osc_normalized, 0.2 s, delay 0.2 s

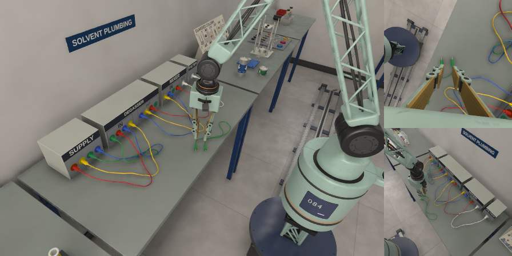R 201 -560 900, 0 -2 -100, 33 -94 2, 30. Camera 959 -192 1651, -67 -37 -65, -52 85 5

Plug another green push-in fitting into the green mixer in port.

[0.005, 0.026, -0.001, 0.003, 0.003, 0.051, 0.66]
